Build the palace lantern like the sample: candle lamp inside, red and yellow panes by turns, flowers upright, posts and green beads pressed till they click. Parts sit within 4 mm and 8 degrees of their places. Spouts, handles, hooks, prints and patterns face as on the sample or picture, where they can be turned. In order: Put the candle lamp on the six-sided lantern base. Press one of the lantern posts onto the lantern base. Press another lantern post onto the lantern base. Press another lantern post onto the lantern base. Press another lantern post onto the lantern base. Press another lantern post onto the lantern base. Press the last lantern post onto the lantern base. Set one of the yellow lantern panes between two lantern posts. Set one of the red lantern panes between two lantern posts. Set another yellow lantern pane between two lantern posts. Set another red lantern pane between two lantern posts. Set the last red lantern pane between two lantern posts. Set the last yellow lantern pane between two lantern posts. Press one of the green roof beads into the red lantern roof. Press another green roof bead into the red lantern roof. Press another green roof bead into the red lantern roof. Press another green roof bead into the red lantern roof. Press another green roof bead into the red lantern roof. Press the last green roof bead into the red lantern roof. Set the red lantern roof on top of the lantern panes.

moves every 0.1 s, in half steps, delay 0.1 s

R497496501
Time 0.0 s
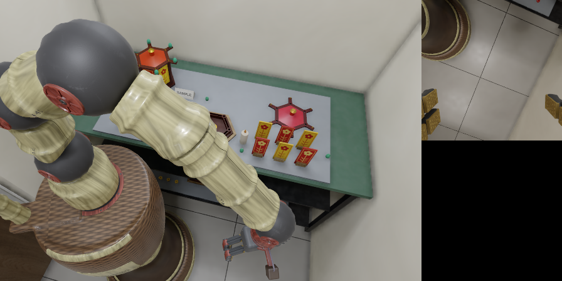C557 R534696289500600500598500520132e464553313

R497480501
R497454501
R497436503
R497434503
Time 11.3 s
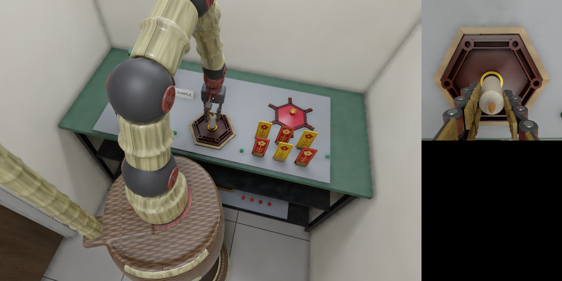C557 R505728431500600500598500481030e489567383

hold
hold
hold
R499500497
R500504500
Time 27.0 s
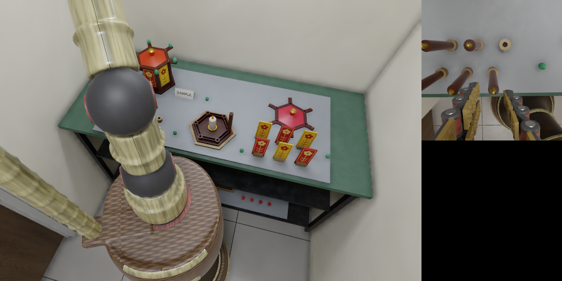C557 R429708429500600500598500480033e449554371

R501500498
R503518499
R505540498
R506554496
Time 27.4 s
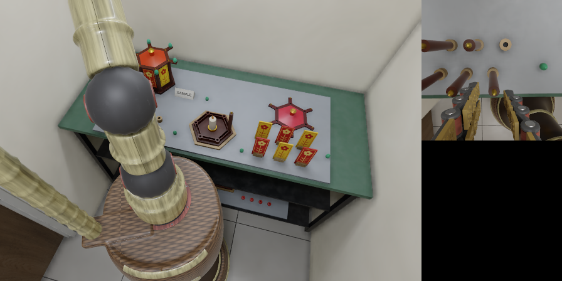C557 R429713429500600500598500480033e448557374

R505554498500498500490
R503540497
R503522499502500501500
R502506496
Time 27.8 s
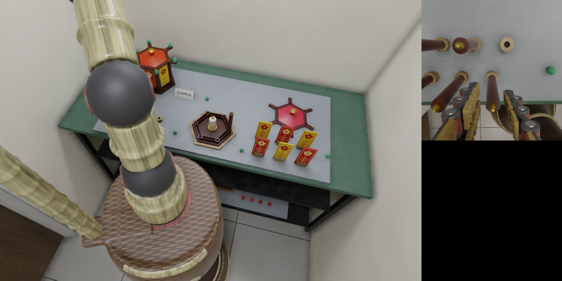C557 R430723429501600500598499481031e446562380

R503500497
hold
R503498499500500500477
hold
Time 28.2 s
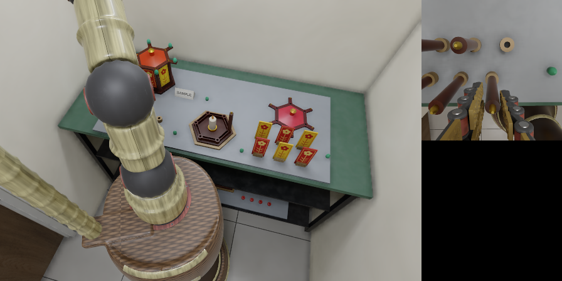C557 R430723429500600500598500480019e446563380

R501496498
hold
hold
hold
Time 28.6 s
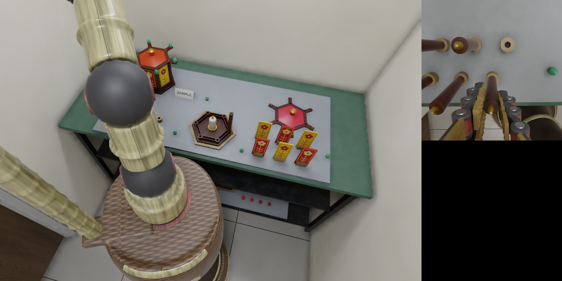C557 R429723429501600500598500480016e446563380

R503494499
R504474500
R507446499
R537438505
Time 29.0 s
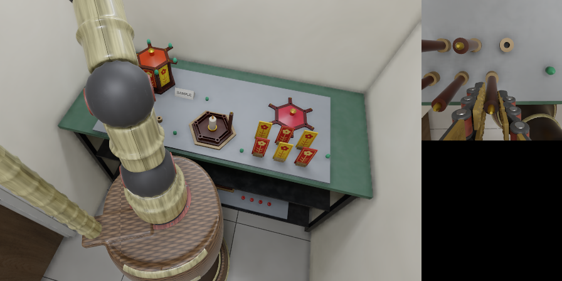C557 R430718429500600500598500480016e448559377

R573446513
R599468518
R610486523
R612496523
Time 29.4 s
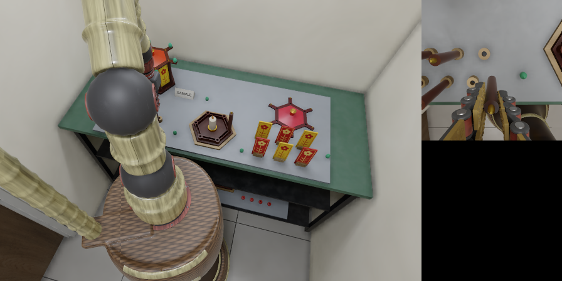C557 R449710433499600500598501480016e458555374

R613496521
R613496520
R611496519
R611496519
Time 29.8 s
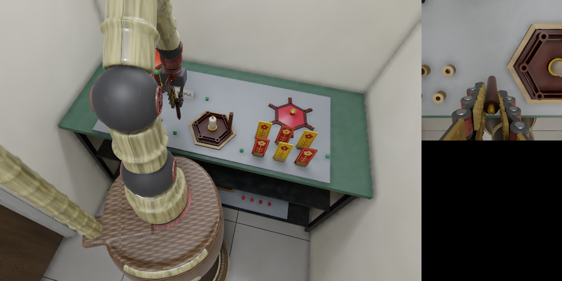C557 R473710437499600500598501480016e470555376

R613496521
R612498523
R611500521
R611500521
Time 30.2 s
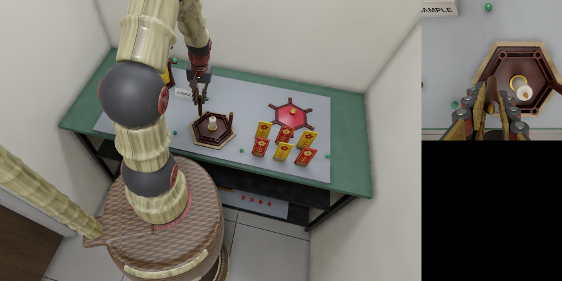C557 R497710442499600500598501480016e482558379

R611502521
R593510517
R568518514
R536514507
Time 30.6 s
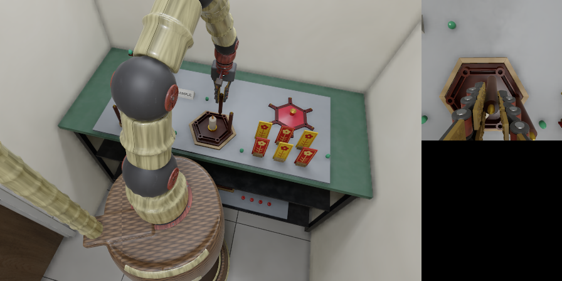C557 R518712446500600500598500480016e492563383

R511504500
hold
R495496496500500500500
hold
